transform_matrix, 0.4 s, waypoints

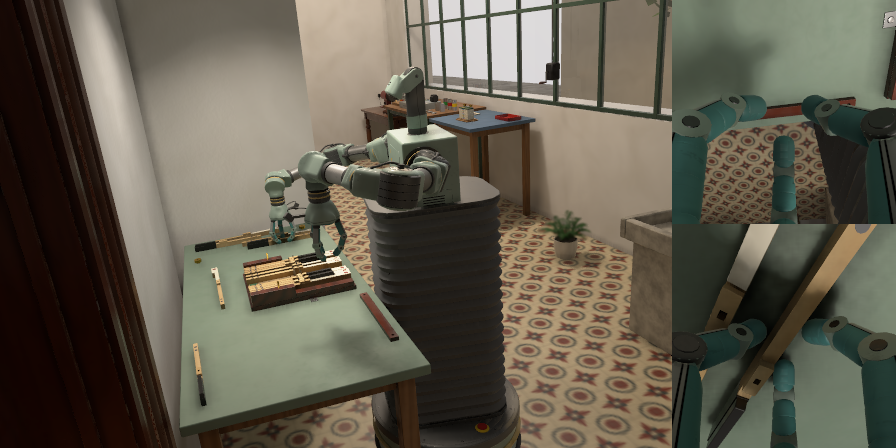R 525 -419 18, 0 0 -100, -16 99 0, 32, tips 0 -24 147, 21 12 146, -21 12 147. L 370 331 221, 0 0 -100, 52 -85 0, 31, tips 0 24 147, 20 -12 147, -21 -12 147. Base. Camera 395 1760 771, -4 -95 -31, -99 8 -12
right matrix: -0.988 -0.157 -0.003 0.525 -0.157 0.988 0.004 -0.419 0.003 0.004 -1.000 0.018; gripper: 0.032; thumb: 0.000 -0.024 0.147; index: 0.021 0.012 0.146; middle: -0.021 0.012 0.147
left matrix: 0.855 0.519 0.000 0.370 0.519 -0.855 0.001 0.331 0.000 -0.001 -1.000 0.221; gripper: 0.031; thumb: 0.000 0.024 0.147; index: 0.020 -0.012 0.147; middle: -0.021 -0.012 0.147
base: 0.000 0.000 0.000

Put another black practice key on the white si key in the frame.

right matrix: -0.987 -0.158 -0.002 0.525 -0.158 0.987 0.003 -0.418 0.002 0.004 -1.000 0.017; gripper: 0.015; thumb: 0.000 -0.013 0.147; index: 0.011 0.006 0.146; middle: -0.011 0.006 0.147
left matrix: 0.854 0.519 0.000 0.370 0.519 -0.854 0.000 0.331 0.000 0.000 -1.000 0.221; middle: -0.020 -0.012 0.147
